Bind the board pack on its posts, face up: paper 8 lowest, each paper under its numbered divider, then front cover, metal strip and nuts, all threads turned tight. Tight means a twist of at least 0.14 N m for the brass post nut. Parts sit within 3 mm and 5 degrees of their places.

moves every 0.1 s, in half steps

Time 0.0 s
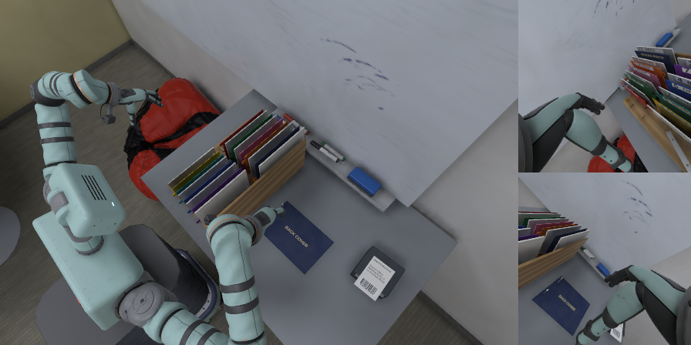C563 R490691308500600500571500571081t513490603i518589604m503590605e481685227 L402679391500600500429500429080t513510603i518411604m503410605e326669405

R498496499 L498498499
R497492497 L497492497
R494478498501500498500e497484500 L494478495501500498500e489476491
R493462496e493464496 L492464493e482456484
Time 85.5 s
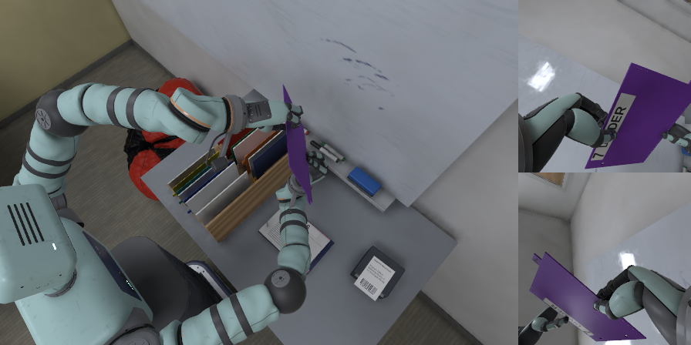C563 R516654335467406506594468515000t513532604i518540605m504542604e501673267 L505624338538586534411544490006t513470604i518452605m504451605e397612339

hold
Li500497501
L494494498
L488482492
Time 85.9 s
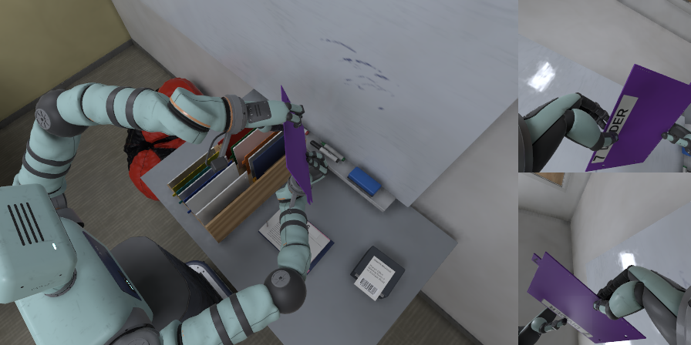C563 R516654335467406506594468515000t513532604i518540605m504542604e501673267 L505623337538586534411544490015t512474604i518447606m504447605e397612339

R496498499 L481470489
R491512495499496510500 L465472491500504500500
R485530490497492521500 L452486498502508501500
R481550486494490534500 L436524516502514501500
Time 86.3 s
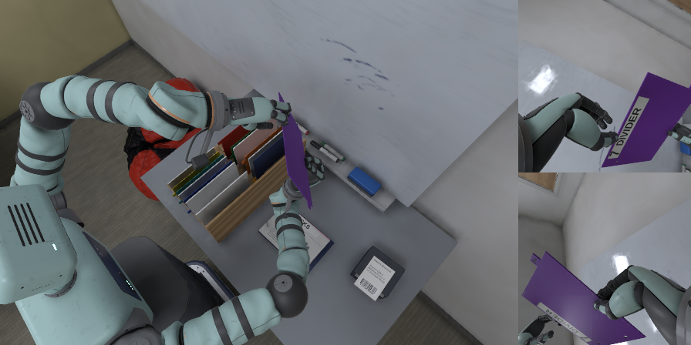C563 R515660334478403506596479519000t513533604i518540605m504542604e502675265 L498620336540586533410544495015t513474604i518447606m504447605e391608341

R477568480492486546500 L424566535500520503500
R476576479489486549500 L418588545502522504500e418514590
R476578479488486550500 L417594547502524504500e419526586
R477578477488484550500 L418596542503524505500
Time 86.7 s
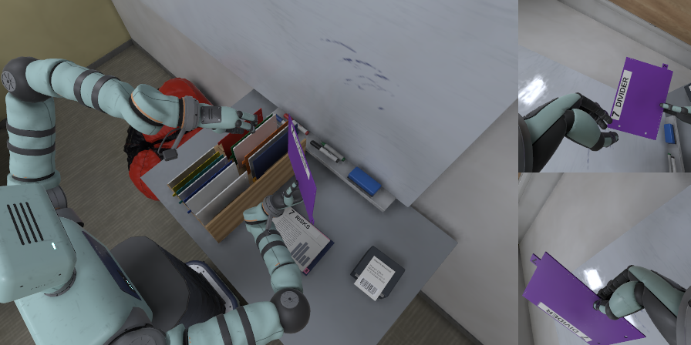C563 R512675330511402513595514528000t513533604i518540605m504542604e504685258 L483637344543586528410543509015t513474604i518447606m504447605e373610360

R479578476486484549500e502534473 L419598541503524505500
R478576473485486548500 L421598542502524504500
R480576474482486548500 L422600543502524504500
R479578476480484547500 L422600543503522503500
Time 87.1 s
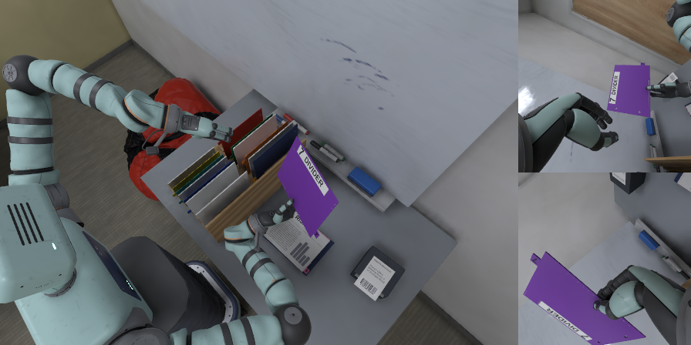C563 R508696325548418531575556534000t513533604i518540605m504542604e504692250 L463661355547586522413540528015t513474604i518447606m504447605e356623376

R480580474479484545500e504510469 L422600541503522503500e427558537
R483578474475486544500e507498471 L422600541503524505500
R483578474475486544500e507492471 L425600540505524504500
R483578474473486543500e507486474 L426600539503522503500e440552514
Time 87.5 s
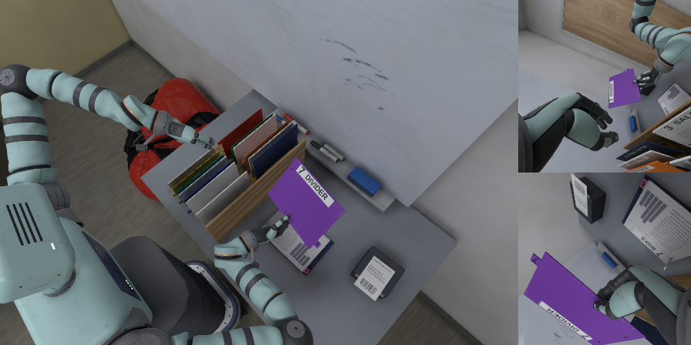C563 R505716320567446551547584528000t513533604i518540605m504542604e506693243 L447683364549586516419538544015t513474604i518447606m504447605e339635382

R484578476472486542500 L429598539503520503500e437572517
R486580477472486542500 L429598539504520501500
R486580477469484542500 L429600539504522501500
R487580475466484539500t505528485 L428600540504524501500
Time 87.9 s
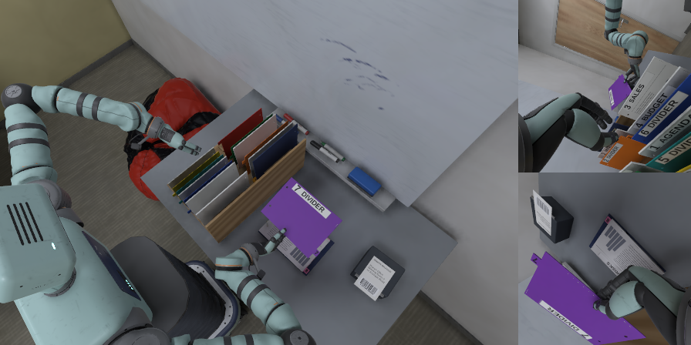C563 R502735315572482567515598510000t513533604i518540605m504542604e507689237 L431706373550586510426536557015t513474604i518447606m504447605e325654385

R489580477468486536500 L427600537504524501500
R493572483476490527500e504490493 L438594531504518501500e466572494
R495560490486494517500e499502507 L453586523503514500500e477570496
R497544495493498508500 L473566513502508501500e487560497
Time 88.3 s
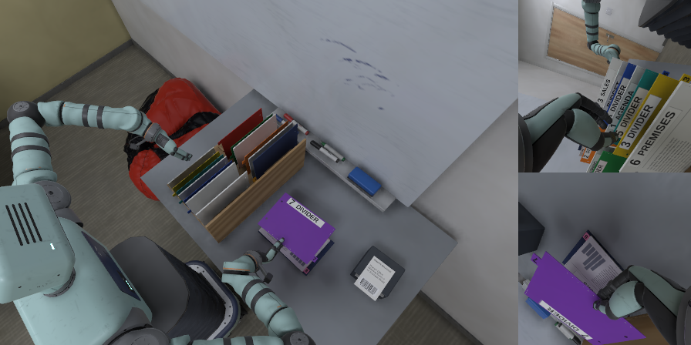C563 R500750313568504573498600496000t513533604i518540605m504542604e508687236 L420724379551586506434535567015t513474604i518447606m504447605e316670383

R500530497 L489542504e496542499
R500514497 L496520499
L498504496
hold
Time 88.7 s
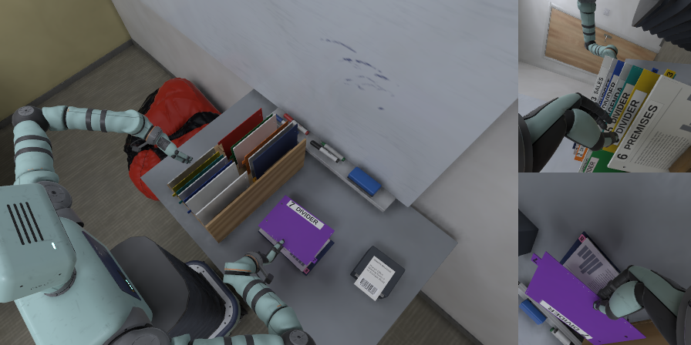C563 R500755312568506573497600495000t513533604i518540605m504542604e507689237 L419730380551586506435534567015t513474604i518447606m504447605e315675383

hold
hold
hold
L501498498
R501498498 L503498497
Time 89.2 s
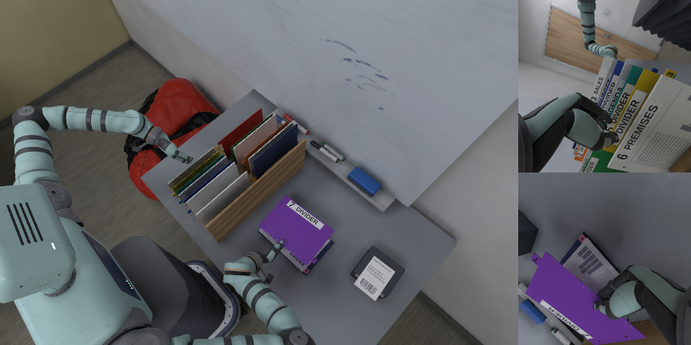C563 R500755312568506573497600495000t513533604i518540605m504542604e507689237 L419730380551586506434534567015t513474604i518447606m504447605e315675383

hold
L500496497
Rt506528485m500490494
hold
R498498499 L500504497
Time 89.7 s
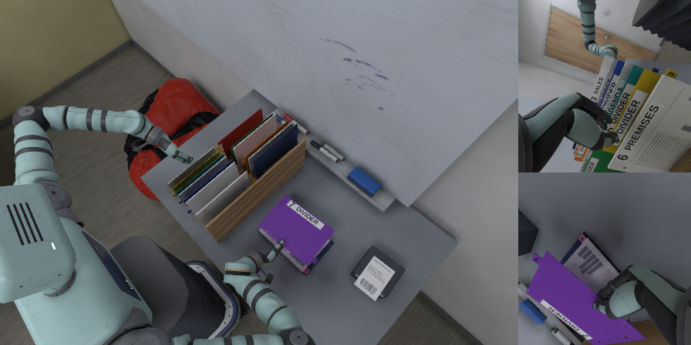C563 R500755312568506573497600495000t514532604i518540605m504542604e507689237 L419730380551586506434534567015t513474604i518447606m504447605e315675383

R498502499500500503500 L501516496e503526500
R497508497500502503500 L504526493e506538500
R496512499502504504500 L504532490e504540498
R494512500502504504500 L504532493e508538499
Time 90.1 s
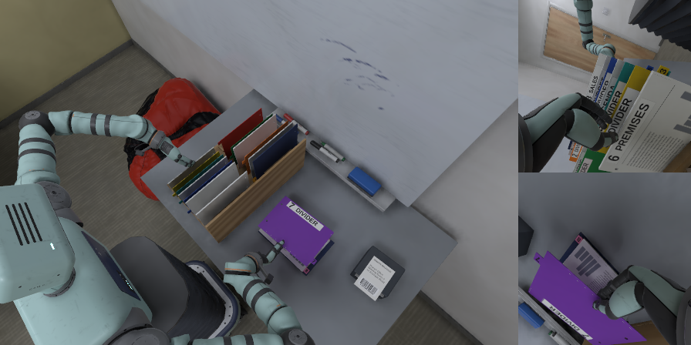C563 R500757313569507572495600495000t514532604i518540605m504542604e507691237 L420736379551586505435534567015t513474604i518447606m504447605e316682383

R496508499 L504528493
R497506497502502501500 L502522494
R498506499 L501518496
R498506499 L498512496t500495500i500506500m500505500
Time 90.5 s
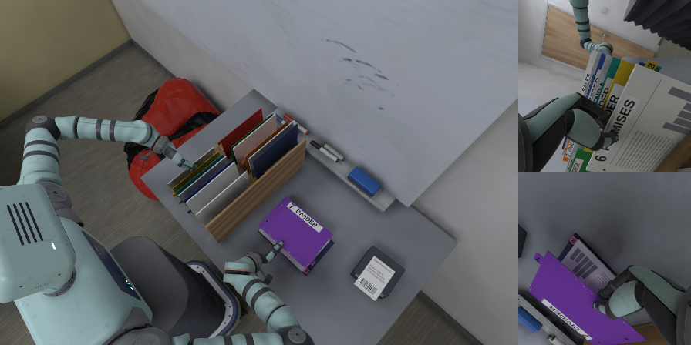C563 R499760313570507571493600496000t514532604i518540605m504542604e506693238 L421742378551586505434534567015t513474604i518447606m504447605e317687383

R500504497
R500502497 L500498497t500495500i500507499m500505500
R501500498 Lt500496500i500507499m500505500
R500500500 Lt500496500i500506500m500505500
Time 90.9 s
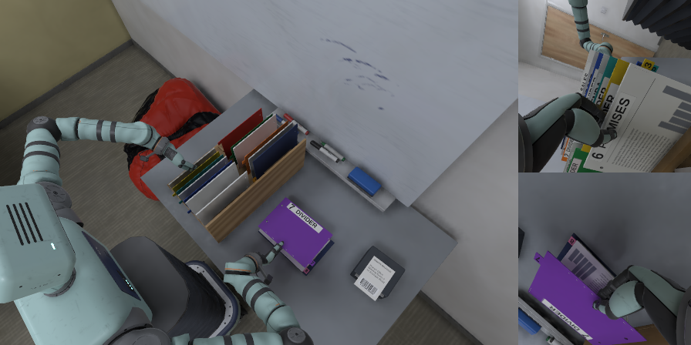C563 R499761313570507571493600496000t514532604i518540605m504542604e506693238 L421743378551586506434534567004t513470604i518453605m504452605e317688383

R497500500 Lt500498499i500502499m500501499
R497500497 Lt501491497i499504498m500502498
R498500496 Lt502484494i499507496m500503498
L500490497503502503500t502483493i499509495m500505497
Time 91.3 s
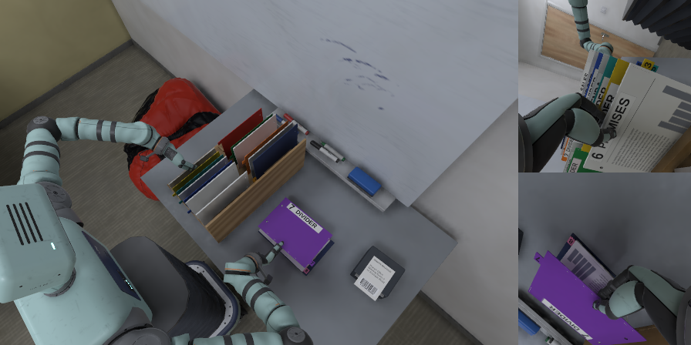C563 R499761313570507571493600496000t514532604i518540605m504542604e506694238 L421743378551586506434534567001t513468604i518456605m503453605e317688383

R501500496 L501476496509502508500t502484493i499510495m500506497
R503500497 L502456494517500517500m501507497
R502500501 L504430493524500524500t502485494
R500500500 L504410493526500525500
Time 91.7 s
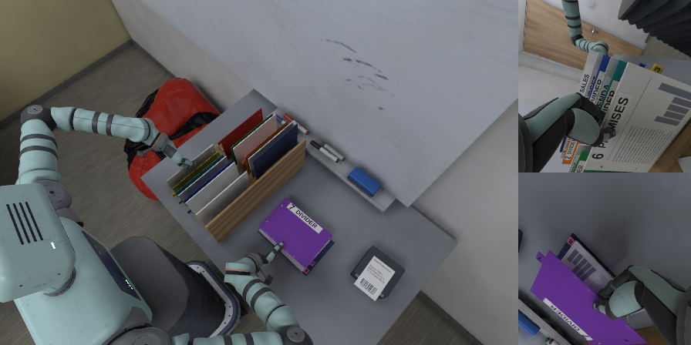C563 R500762313570507571493600496000t514532604i518541605m504541604e506694238 L421734378540590516432518571000t513467604i517456605m504454605e320674385

L502396494523500523500
R498498496 L501388496515500516500i500511496m500504498
R497498497 L500386497508498507500
L498398499e499458492
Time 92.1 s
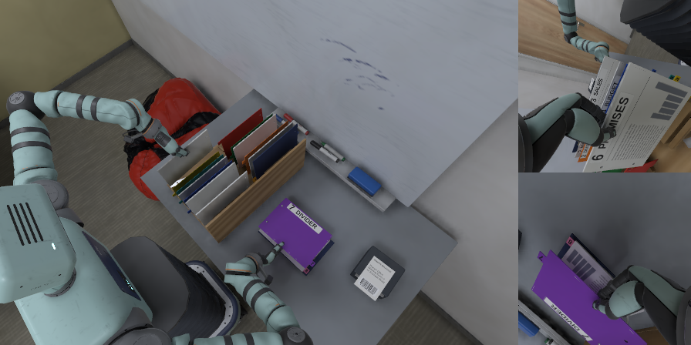C563 R500762313570507571493600496000t514532604i518541605m504541604e506695238 L421714378529591528431501572000t513467604i517456605m504455604e321660385

L498420499
L500448497
L501478498
Rt504529484m500491495
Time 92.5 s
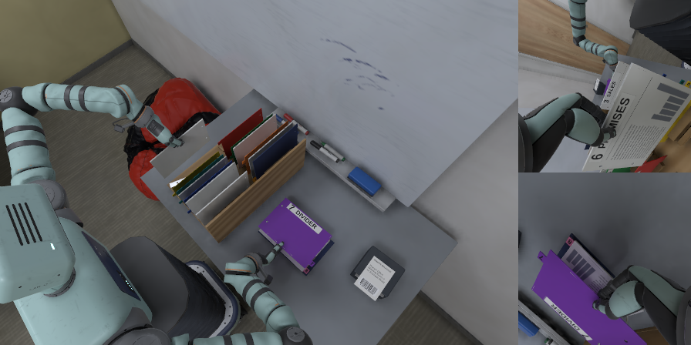C563 R499762313570507571493600496000t514532604i518541605m504541604e506695238 L421699378529591528430500572000t513467604i517456605m504455604e321656384

hold
L498496496
R500492497
R500486497
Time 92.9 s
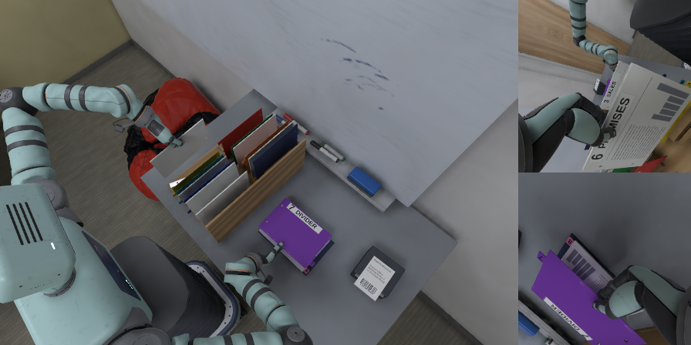C563 R499762313570508571493600496000t514532604i518541605m506541604e506694238 L421699378529591528430500572000t513467604i517456605m504455604e321656384

R498482499
R498480499
R500482497
R500490497
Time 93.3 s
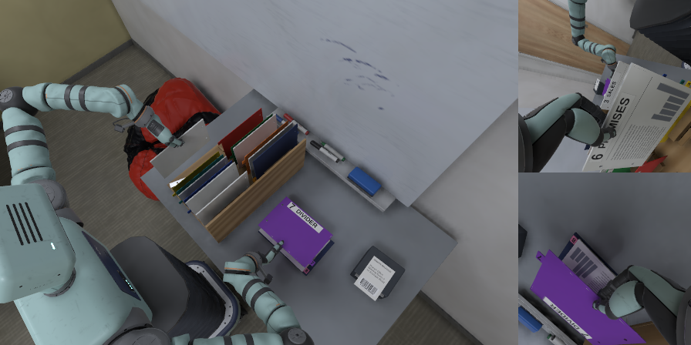C563 R499759313570508571493600496000t514532604i518541605m506541604e506692238 L421699378529591528430500572000t513467604i517456605m504455604e321656384

hold
hold
R498498499501500498500
R498498499501500496500
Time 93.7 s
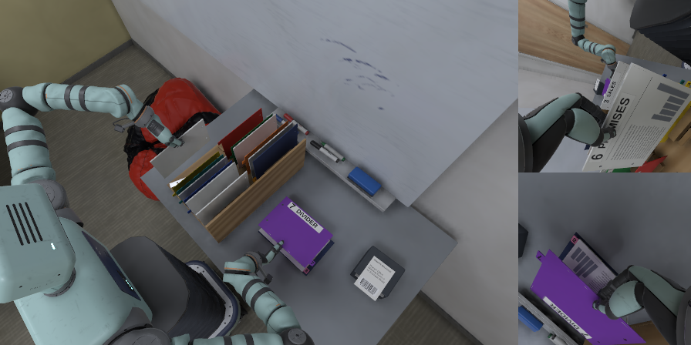C563 R499758313570507571494600496000t514532604i518541605m506541604e506692238 L421699378529591528430500572000t513467604i517456605m504455604e321656384

R498498499498500493500
R498500499499500492500
R498500499499498492500t505529484m498490494
R498500499500498494500
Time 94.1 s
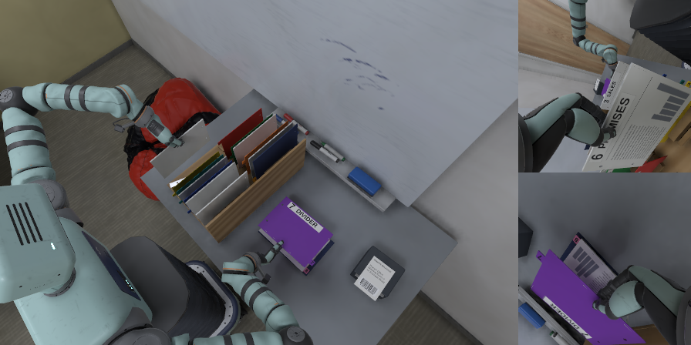C563 R499759313570504571499600495000t514532604i518541605m506541604e506694239 L421699378529591528430500572000t513467604i517456605m504455604e321656384

R498502499
R498506499m500491495
hold
R498500499
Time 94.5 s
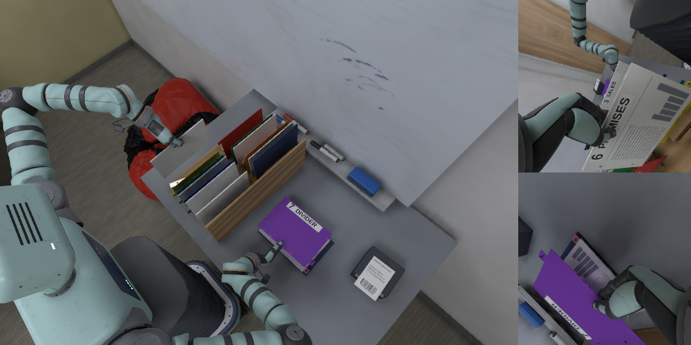C563 R499760313570503572500600495000t515532604i518541605m506541604e505695239 L421699378529591528430500572000t513467604i517456605m504455604e321656384

R498500499
Rt504529484i497481490m498490494
R498498496
R498498496 Lt501484494m499503499
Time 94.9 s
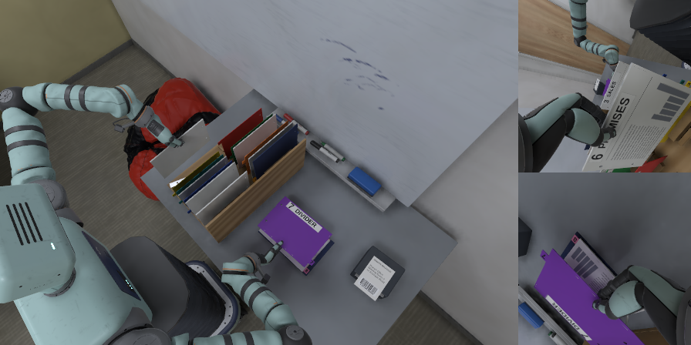C563 R499761313570503572500600495000t514532604i518541605m503541604e505696239 L421699378529591528430500572000t513467604i517456605m504455604e321656384

R500498494i497480489m501493495
R501498496
R503500497
R503500500
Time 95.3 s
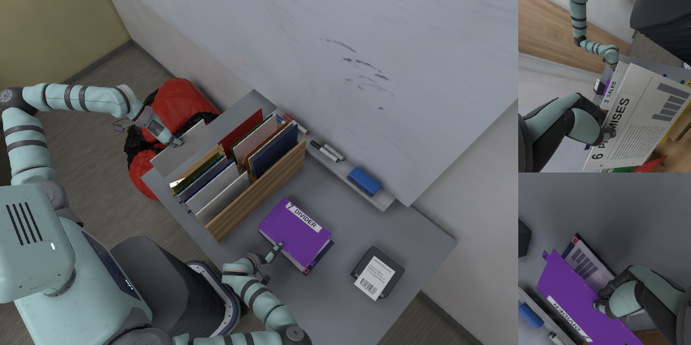C563 R499761313570503572500600495000t514533604i518541605m505541604e505696239 L421699378529591528430500572000t513467604i517456605m503455605e321656384

R502498501
R500496503
R496498502
hold
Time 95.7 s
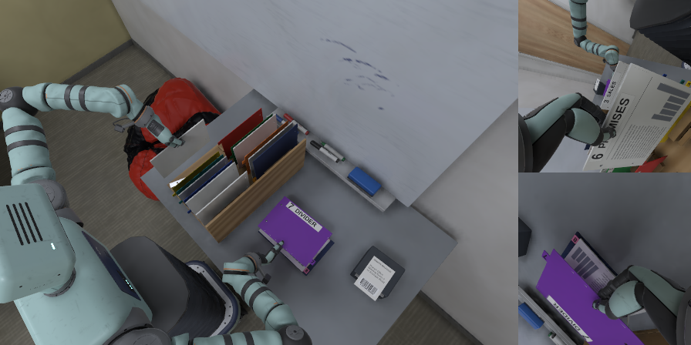C563 R500761313570503572500600495000t514533604i518541605m505541604e505696239 L421699378529591528430500572000t513467604i517456605m503455605e321656384

R494498498
R495498496
R498498493
R501498493
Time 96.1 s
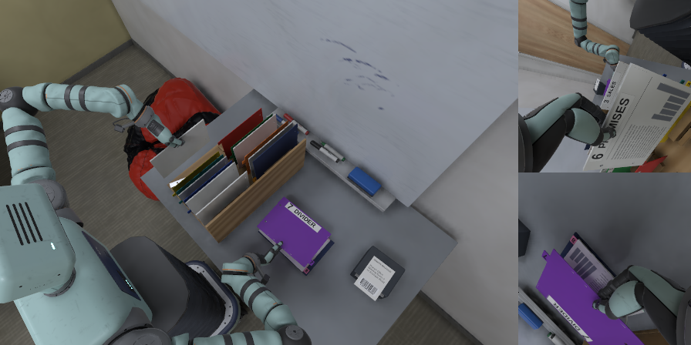C563 R499762313570503571500600495000t514533604i518541605m505541604e505696239 L421699378529591528430500572000t513467604i517456605m503455605e321656384

R504500495
R504500498
R503498500
R503498503
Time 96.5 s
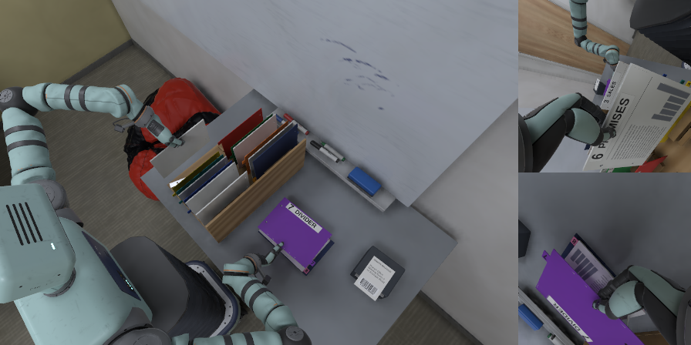C563 R500762313570503572500600495000t514533604i518541605m505541604e505696239 L421699378529591528430500572000t513467604i517456605m503455605e321656384

R499498504
R495498503
R496498499
R497498495
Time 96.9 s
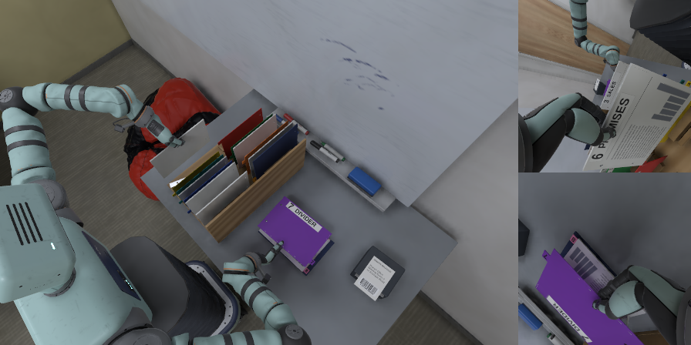C563 R499762313570503571500600495000t514533604i518541605m505541604e505697239 L421699378529591528430500572000t513467604i517456605m503455605e321656384

Lt500484494i499511495
R498498496
R500498497
hold
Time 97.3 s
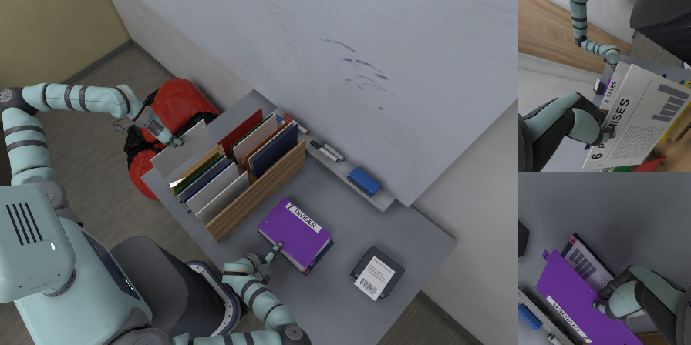C563 R499762313570503572500600495000t514533604i518541605m505541604e505697239 L421699378529591528430500572000t512467604i516456605m503455605e321656384

hold
R498490499
R498482499
R500478497
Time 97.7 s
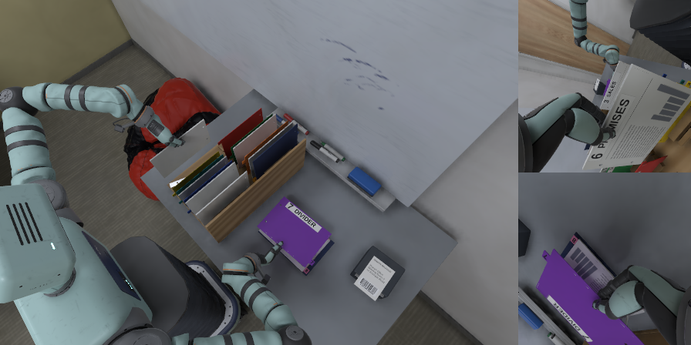C563 R499761313570503572500600495000t514533604i518541605m505541604e505696239 L421699378529591528430500572000t512467604i516456605m503455605e321656384

R500480497e505486504
R498488499
R500494500t503529484m499492496
hold
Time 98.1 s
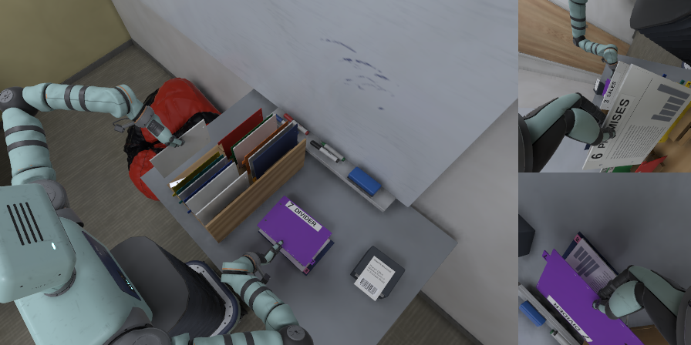C563 R499759313570503572500600495000t514533604i518541605m505541604e506694239 L421699378529591528430500572000t512467604i516456605m503455605e321656384

R500496497
Rm502495497
R498498499500502497500
R498498499497502495500
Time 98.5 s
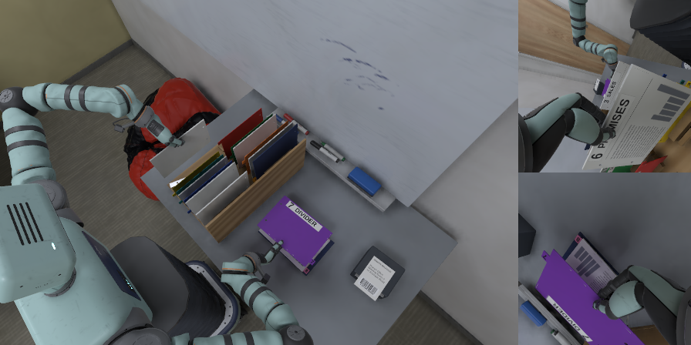C563 R499759313570503571501600495000t514533604i518541605m503541604e506694239 L421699378529591528430500572000t512467604i516456605m503455605e321656384

R500498497495502493500m501493496
R500498497494504492500
R500498497497504492500
R500500497497504495500
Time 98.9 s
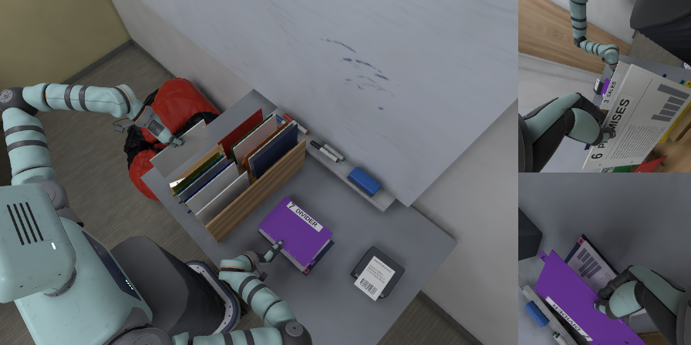C563 R499759313572502569506599491000t513533604i518541605m502541604e505696241 L421699378529591528430500572000t512467604i516456605m503455605e321656384

R500502497
R498506499
R498506499501500498500
R497502497
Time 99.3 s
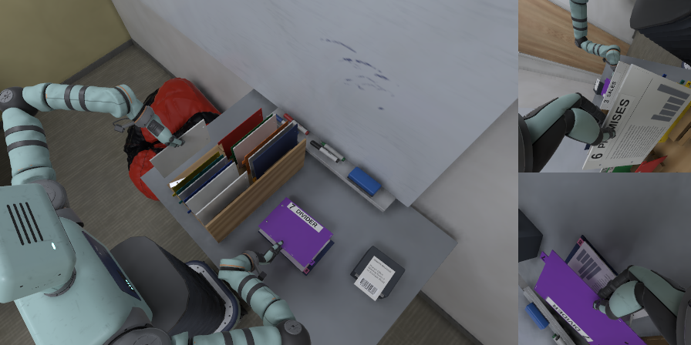C563 R499760313573501569508599490000t513533604i518541605m502541604e504698242 L421699378529591528430500572000t512467604i516456605m503455605e321656384

R498498496
hold
R501498496
R503500497
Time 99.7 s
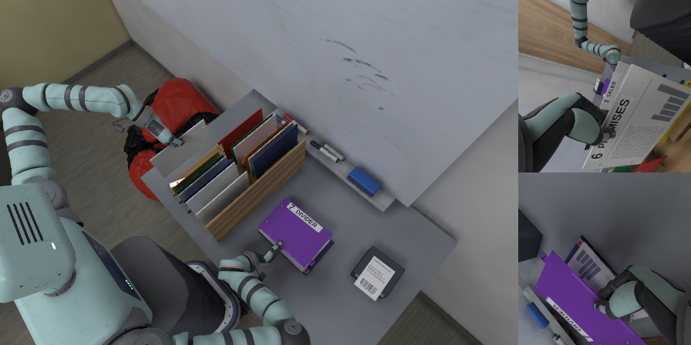C563 R499760312573501569508599491000t513533604i518541605m502541604e504698241 L421699378529591528430500572000t512467604i516456605m503455605e321656384

R503500500
hold
R497498500t503529484m502493496
R496498502
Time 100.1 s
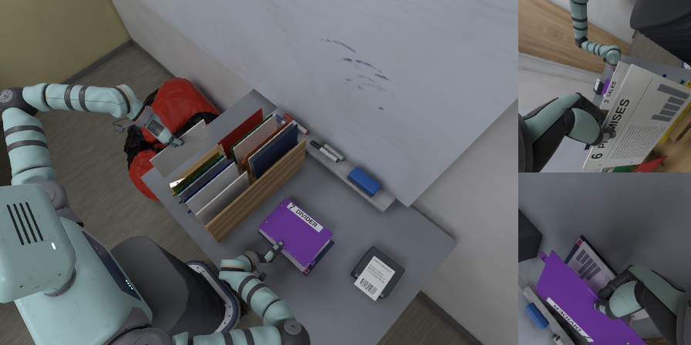C563 R500761313573501569508599491000t513533604i518541605m502541604e504698242 L421699378529591528430500572000t512467604i516456605m503455605e321656384

R496498499
R495498496
R497498495
R500498494
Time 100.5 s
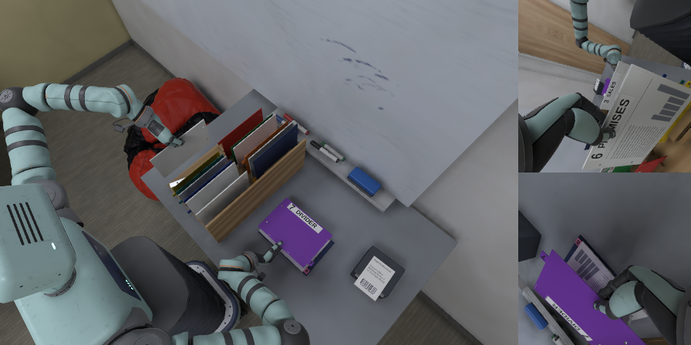C563 R499761313573501569508599491000t513533604i518541605m502541604e504699242 L421699378529591528430500572000t512467604i516456605m503455605e321656384

R502498494
R504498495
R504498498
R503498503
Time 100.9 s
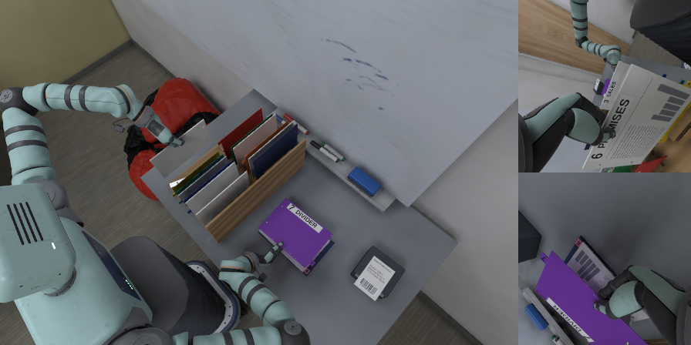C563 R500761312573501569508599491000t513533604i518541605m502541604e504698241 L421699378529591528430501572000t512467604i516456605m503455605e321656384

R500500503
R497500503
R496498502 Lt500484493i501512495m501502499
R494498500
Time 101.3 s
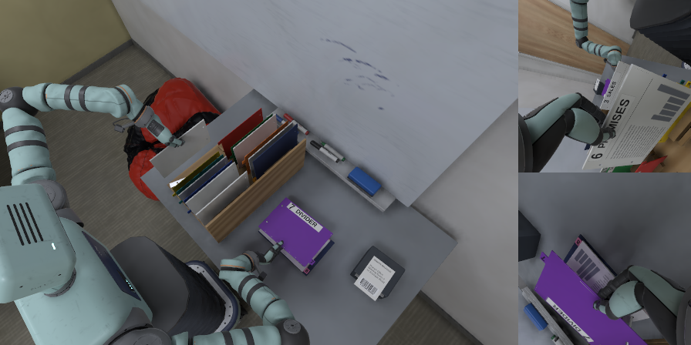C563 R499762313573501569508599491000t513533604i518541605m502541604e504699242 L421699378529591528430500572000t512467604i517456605m503454605e321656384

R494498495
R495498493t502529484m502492495 Li498507497m500505498
R501500496 Lt502484493i497505497m500506497
R504500498
